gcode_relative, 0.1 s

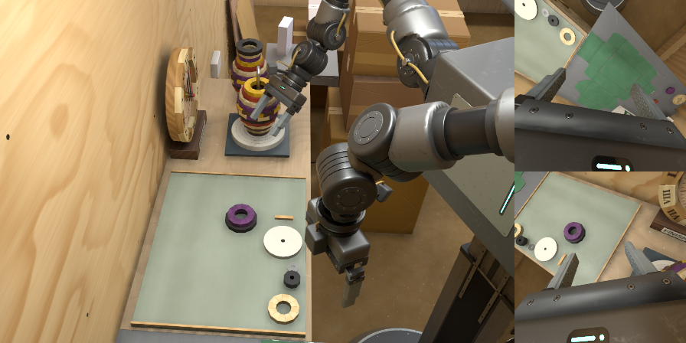R 319 -538 202, 68 18 -71, 26 -97 0, 79. L 454 59 396, 0 0 -100, 0 100 0, 110. Base. Camera 741 461 1091, -26 -66 -70, -93 37 0

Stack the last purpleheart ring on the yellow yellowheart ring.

T1 G91 G1 X13.2 Y16.5 Z-13.0 A0.0 B0.0 C1.1 S78.6
